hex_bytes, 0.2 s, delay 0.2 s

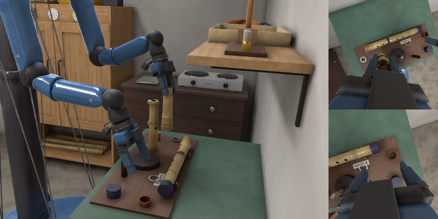R -66 490 881, 39 91 -16, -37 0 -93, 94. L 32 328 1202, 30 91 -30, -71 0 -71, 33. Base. Camera 623, 1 32 95, 100 -4 0

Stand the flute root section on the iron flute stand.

800800800800800800000857A168007988088AAFFF800800800
